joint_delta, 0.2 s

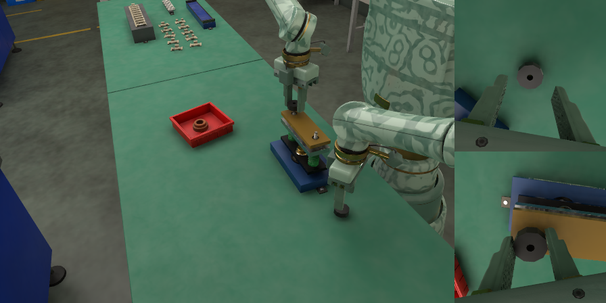R joints 111 23 -118 119 -109 76 -128, 369 -76 166, 0 0 -100, -33 94 0, 35. L joints 83 45 -107 118 -135 85 -3, 373 184 63, -1 0 -100, 82 57 -1, 52. Torso joints 354. Base. Camera 774 669 687, -21 -75 -62, -94 33 -8

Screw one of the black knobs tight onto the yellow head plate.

R493498496497494495503490 B500500500
